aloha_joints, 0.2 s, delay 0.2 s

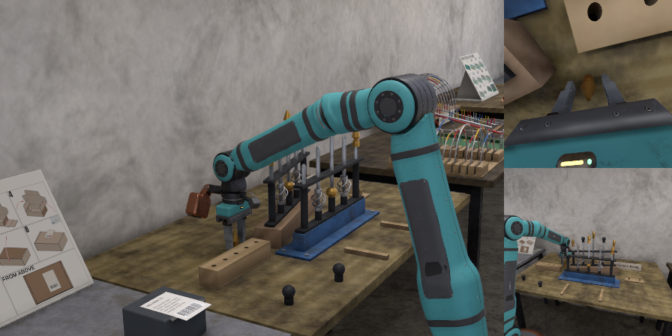R joints -2 11 106 0 63 -8, 731 24 785, 0 0 -100, -17 98 0, 49. Base. Camera -493 1232 1410, 67 -70 -23, -73 -68 -3
[-0.035, 0.190, 1.843, 0.000, 1.105, -0.140, 0.45, 0.000, 0.000, 0.000]

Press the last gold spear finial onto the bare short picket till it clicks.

[-0.036, 0.190, 1.840, 0.000, 1.107, -0.139, 0.11, 0.000, 0.000, 0.000]
